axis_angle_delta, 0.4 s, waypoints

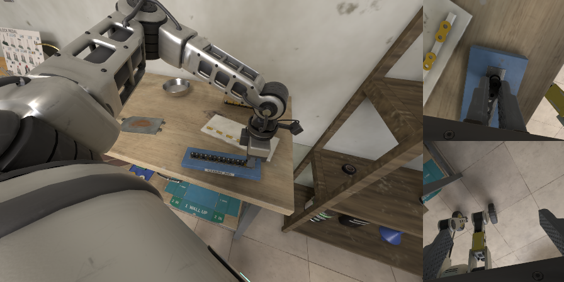R 372 -279 235, 0 0 -100, 0 -100 0, 110. L 383 120 49, 0 0 -100, -90 -45 0, 13. Base. Head 39 48. Camera 102 49 427, 53 42 -74, 62 -78 0

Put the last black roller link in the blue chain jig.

right position: 0.0 0.0 0.0
left position: 0.1 0.0 -1.2; rotation: 0.30 -0.94 0.16 0.1; gripper: 0.0
base: 0.0 0.0 0.0
